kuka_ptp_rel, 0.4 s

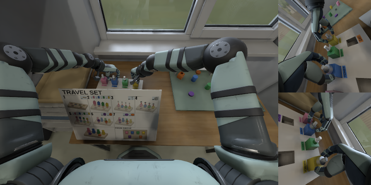R joints 113 4 46 87 27 6 -33, 571 22 849, 0 -1 -100, 87 50 -1, 35, tips 13 15 104, 20 64 106, 5 63 105, -8 34 55. L joints 117 23 19 82 -10 -25 -69, 587 163 849, 0 -1 -100, -51 86 -1, 35, tips 13 -15 104, 20 -63 105, 6 -63 105, -8 -34 55. Torso joints 680. Base. Head 0 57. Camera 125 1 1399, 54 0 -84, 0 -100 0

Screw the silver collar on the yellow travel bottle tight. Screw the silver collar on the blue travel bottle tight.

R: PTP_REL {A1 -5.01, A2 -0.80, A3 -8.24, A4 -18.86, A5 -23.57, A6 -37.32, A7 -37.64}
R: GRIP(25.0)
R: SET_thumb({thumb_x -0.2, thumb_y 5.3, thumb_z 0.0})
R: SET_index({index_x 0.0, index_y -7.1, index_z -1.0})
R: SET_middle({middle_x 0.0, middle_y -5.2, middle_z 0.0})
L: PTP_REL {A1 4.57, A2 -5.85, A3 6.41, A4 13.96, A5 27.41, A6 30.34, A7 44.68}
L: GRIP(25.9)
L: SET_thumb({thumb_x 0.1, thumb_y -5.0, thumb_z 0.0})
L: SET_index({index_x 0.1, index_y 3.6, index_z 0.0})
L: SET_middle({middle_x 0.1, middle_y 4.4, middle_z 0.0})
